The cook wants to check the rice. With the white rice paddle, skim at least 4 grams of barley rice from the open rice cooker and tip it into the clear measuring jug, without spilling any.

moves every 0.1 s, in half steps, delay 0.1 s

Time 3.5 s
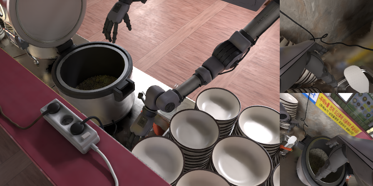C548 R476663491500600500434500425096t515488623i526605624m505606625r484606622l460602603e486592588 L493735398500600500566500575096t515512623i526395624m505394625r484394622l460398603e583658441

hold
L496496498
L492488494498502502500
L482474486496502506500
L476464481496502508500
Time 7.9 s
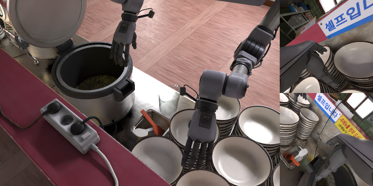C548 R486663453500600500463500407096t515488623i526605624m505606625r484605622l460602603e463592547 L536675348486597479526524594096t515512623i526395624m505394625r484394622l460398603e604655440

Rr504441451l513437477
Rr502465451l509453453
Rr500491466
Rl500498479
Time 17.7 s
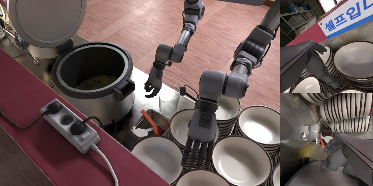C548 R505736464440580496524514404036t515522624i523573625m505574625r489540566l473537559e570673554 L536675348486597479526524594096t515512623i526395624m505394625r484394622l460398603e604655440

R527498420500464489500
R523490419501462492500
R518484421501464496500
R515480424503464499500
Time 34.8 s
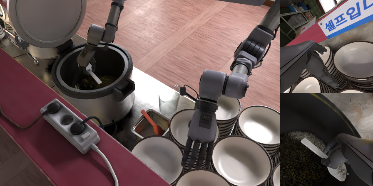C548 R428724494504599511429510430015t515531624i522561625m505561625r488543555l472540551e482634567 L536675348485597480526524594096t515512623i526395624m505394625r484394622l460398603e604655439

hold
hold
R503498497
R507498494
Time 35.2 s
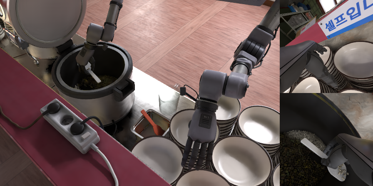C548 R427724496504599511429511430015t515531624i522561625m505561625r488543555l472540551e481632567 L536675348486597479526524594096t515512623i526395624m505394625r484394622l460398603e604655440

R509498488
R513498484
R512496485
R508498490
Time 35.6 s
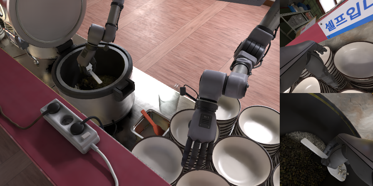C548 R429723493504599511429511430015t515531624i522561625m505561625r488543555l472540551e482633567 L536675348486597479526524594096t515512623i526395624m505394625r484394622l460398603e604655440

R502498494
hold
hold
hold
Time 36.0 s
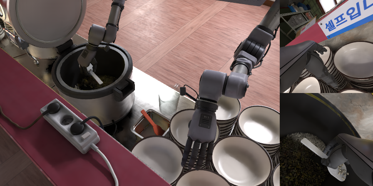C548 R430723492504599511429511430015t515531624i522561625m505561625r488543555l472540551e482634567 L536675348486597479526524594096t515512623i526395624m505394625r484394622l460398603e604655440

hold
hold
R500494494500498500500
R499486487500494500500
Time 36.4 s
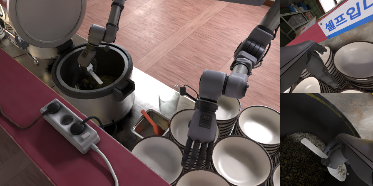C548 R430723492504599511429511430015t515531624i522561625m505561625r488543555l472540551e482634567 L536675348486597479526524594096t515512623i526395624m505394625r484394622l460398603e604655440

R499474474503490499500
R501462460503486499500
R502448445501480498500
R504440439500476500500
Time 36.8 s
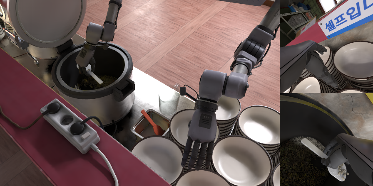C548 R430716485504599512436512424015t515531624i522561625m505561625r488543555l472540551e479631565 L536675348486597479526524594096t515512623i526395624m505394625r484394622l460398603e604655440

R507434432497474501500
R514434430497474501500
R525438435497472501500
R538442440497472501500
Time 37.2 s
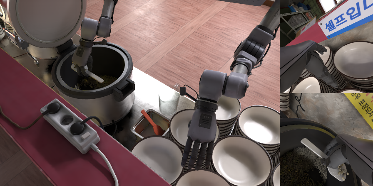C548 R432704472501599512450511414015t515531624i522561625m505561625r488543555l472540551e474626559 L536675348486597479526524594096t515512623i526395624m505394625r484394622l460398603e604655440

R553452446498472499500
R569460450501470498500
R581472458501470498500
R587480465501470498500
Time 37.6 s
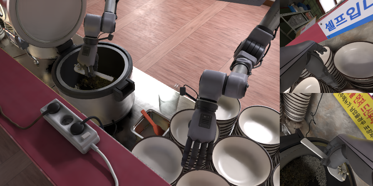C548 R445692459498599511473510404015t515531624i522561625m505561625r488543555l472540551e473628556 L536675348486597479526524594096t515512623i526395624m505394625r484394622l460398603e604655440

R590488473500470500500
R592494478500472500500
R593498481503474499500
R595500483501474498500
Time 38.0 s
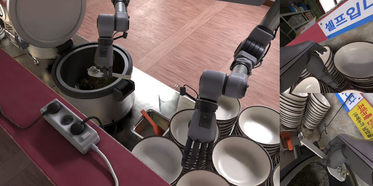C548 R463690454496599510492510401015t515531624i522561625m505561625r488543555l472540551e479641553 L536675348486597479526524594096t515512623i526395624m505394625r484394622l460398603e604655440

R596502486501472498500
R594504491501472498500
R595508494500472500500
R595510498500472500500
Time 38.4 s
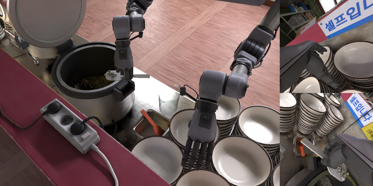C548 R486690450494599510515510402015t515531624i522561625m505561625r488543555l472540551e494660547 L536675348486597479526524594096t515512623i526395624m505394625r484394622l460398603e604655440

R595514503501472498500
R594516507501472498500
R591522514499472497500
R589530520499472497500
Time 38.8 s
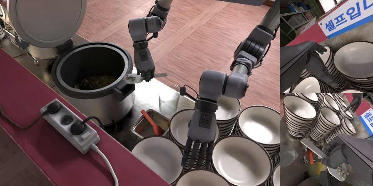C548 R504693451492599508534510406015t515531624i522561625m505561625r488543555l472540551e519676539 L536675348486597479526524594096t515512623i526395624m505394625r484394622l460398603e604655439

R581542529501472498500
R572548536503474499500
R562554544502476501500
R557560548502476501500
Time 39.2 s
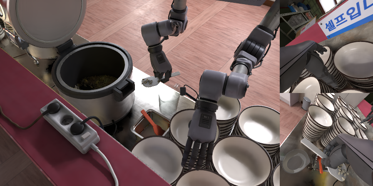C548 R522701457492599506552510415015t515531624i522561625m505561625r488543555l472540551e546681538 L536675348486597479526524594096t515512623i526395624m505394625r484394622l460398603e604655439

R549562551503478499500
R544562553503478499500
R540560552502480501500
R538556551502482501500
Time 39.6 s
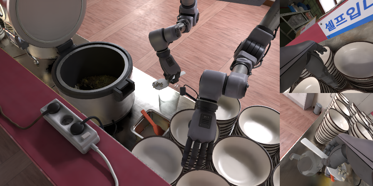C548 R534715468491599506566511426015t515531624i522561625m505561625r488543555l472540551e562678547 L536675348486597480526524594096t515512623i526395624m505394625r484394622l460398603e604655439

R534554550500482500500
R529550546500484500500
R527544541500486500500
R525540535500488500500
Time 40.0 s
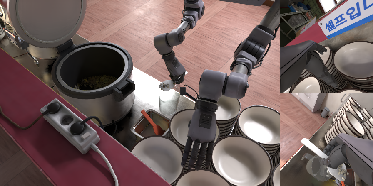C548 R541727479490599505576511436015t515531624i522561625m505561625r488543555l472540551e570673555 L536675348486597480526524594096t515512623i526395624m505394625r484394622l460398603e604655439

R522536532501490498500
R520534531499490497500
R516526525498492499500
R511516517500494500500
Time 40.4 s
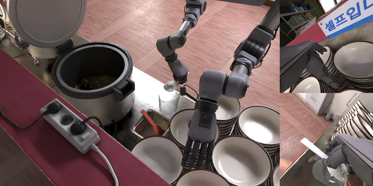C548 R547736487490599504582510443015t515531624i522561625m505561625r488543555l472540551e573669560 L536675348486597479526524594096t515512623i526395624m505394625r484394622l460398603e604655440

R504506506
hold
R500500500
hold
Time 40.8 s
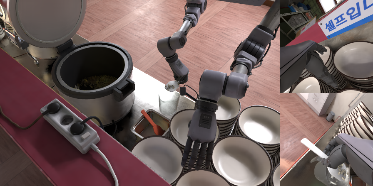C548 R547738489490599504583510445015t515531624i522561625m505561625r488543555l472540551e574668562 L536675348486597479526524594096t515512623i526395624m505394625r484394622l460398603e604655440

hold
hold
hold
R501500498504502495500
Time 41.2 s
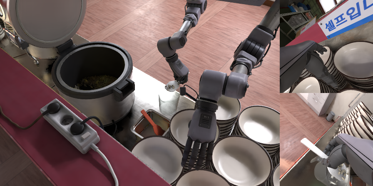C548 R548738489490599504583510445015t515531624i522561625m505561625r488543555l472540551e574668561 L536675348486597479526524594096t515512623i526395624m505394625r484394622l460398603e604655440

R501500496510502491500
R498500493517504485500
R497498490525506480500
R494494489528506477500
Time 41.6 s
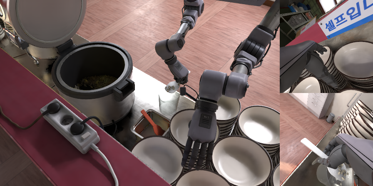C548 R548738488499599513582508443015t515531624i522561625m505561625r488543555l472540551e570671559 L536675348486597479526524594096t515512623i526395624m505394625r484394622l460398603e604655440

R494492487529508475500
R494492489527508474500
R494492487527506474500
R492490486527506474500
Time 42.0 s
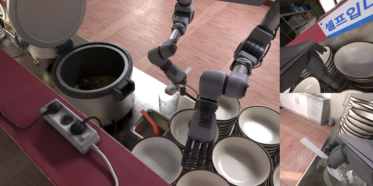C548 R548736486518592534580506441015t515531624i522561625m505561625r488543555l472540551e557677552 L536675348486597479526524594096t515512623i526395624m505394625r484394622l460398603e604655440

R493488484525508473500
R491488486524508473500
R491488486523508475500
R492490488518506481500
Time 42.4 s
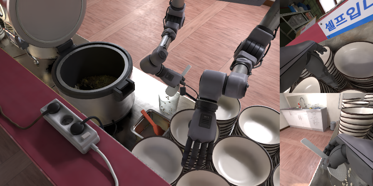C548 R547733484538578549578502437015t515531624i522561625m505561625r488543555l472540551e544680545 L536675348486597479526524594096t515512623i526395624m505394625r484394622l460398603e604655440

R494492493511504487500
hold
R498500499501502498500
hold
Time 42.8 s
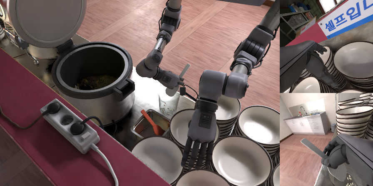C548 R546731483545571554576500435015t515531624i522561625m505561625r488543555l472540551e538680541 L536675348485597479526524594096t515512623i526395624m505394625r484394622l460398603e604655440

R500500500
hold
hold
R495492496496500505500
R487484489490500509500
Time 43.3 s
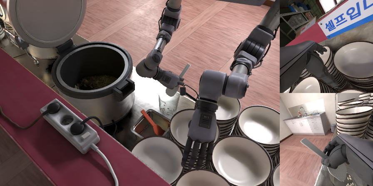C548 R546731483546571554576500435015t515531624i522561625m505561625r488543555l472540551e537680541 L536675348486597479526524594096t515512623i526395624m505394625r484394622l460398603e604655440

R475476477482500514500
R466468465475500520500
R461470457472500523500
R458478449470500523500
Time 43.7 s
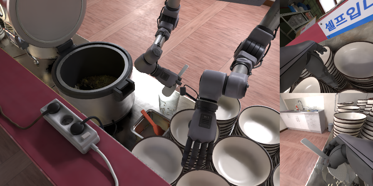C548 R542728479539580546576500435015t515531624i522561625m505561625r488543555l472540551e535679543 L536675348485597479526524594096t515512623i526395624m505394625r484394622l460398603e604655440

R455486444472500523500
R454492441473500524500
R456498438473500526500
R454502437473498526500
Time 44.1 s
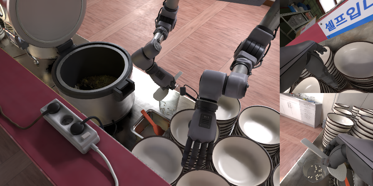C548 R530724465522594525576499435015t515531624i522561625m505561625r488543555l472540551e532680540 L536675348486597479526524594096t515512623i526395624m505394625r484394622l460398603e604655440

R456506438475498527500
R456510436475500527500
R460514437476500529500
R458516437478498530500
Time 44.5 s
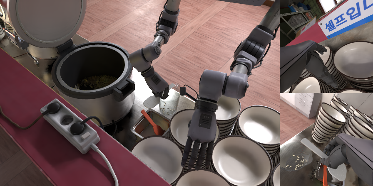C548 R519725450502600505576502435015t515531624i522561625m505561625r488543555l472540551e533681532 L536675348486597479526524594096t515512623i526395624m505394625r484394622l460398603e604655440

R459518439478498530500
R459518439477498532500
R464520443479500533500
R465524446479500531500
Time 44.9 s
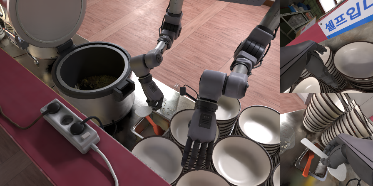C548 R509729435480597488576508436015t515531624i522561625m505561625r488543555l472540551e538682524 L536675348486597479526524594096t515512623i526395624m505394625r484394622l460398603e604655440

R465528448479500533500
R467530453481500533500
R470536461481500531500
R474546466479500531500
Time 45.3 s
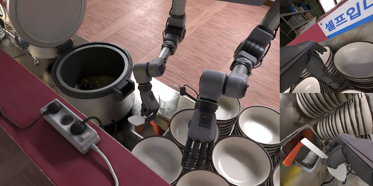C548 R500734423458587474573516434015t515531624i522561625m505561625r488543555l472540551e542682518 L536675348486597479526524594096t515512623i526395624m505394625r484394622l460398603e604655440

R485562483479502526500
R497578503482502519500
R507576520490500505500
R513562527497500492500
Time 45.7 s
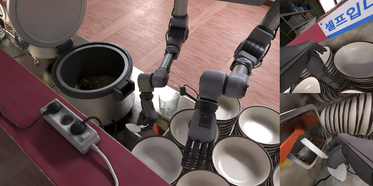C548 R496746418442573463569520431015t515531624i522561625m505561625r488543555l472540551e545682517 L536675348486597479526524594096t515512623i526395624m505394625r484394622l460398603e604655440

R518548526502500484500
R524540522507500481500
R524532516508498484500
R522526511507498488500
